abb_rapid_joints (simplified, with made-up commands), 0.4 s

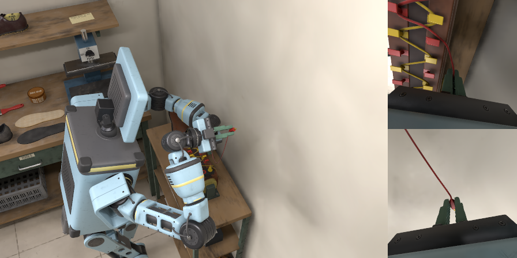R joints 122 55 -41 124 55 -98 88, 447 -291 670, 99 -1 -14, 9 80 59, 12. L joints 98 13 -87 73 80 -88 -31, 546 49 135, 0 0 -100, 100 0 0, 2. Torso joints 472. Base. Camera -12 -1066 1617, 27 64 -73, 92 -38 0
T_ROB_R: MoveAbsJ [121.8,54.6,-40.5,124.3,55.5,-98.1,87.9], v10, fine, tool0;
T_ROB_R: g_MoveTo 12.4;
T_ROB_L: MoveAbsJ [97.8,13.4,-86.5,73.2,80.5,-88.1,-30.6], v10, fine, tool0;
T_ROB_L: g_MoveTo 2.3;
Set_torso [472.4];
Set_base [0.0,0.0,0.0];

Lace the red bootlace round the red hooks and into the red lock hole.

T_ROB_R: MoveAbsJ [125.8,54.0,-39.3,117.3,54.8,-92.5,82.3], v200, fine, tool0;
T_ROB_R: g_MoveTo 0.0;
T_ROB_L: MoveAbsJ [101.3,17.8,-83.2,85.3,83.6,-94.0,-23.3], v200, fine, tool0;
T_ROB_L: g_MoveTo 0.3;
Set_base [-0.1,0.3,0.0];
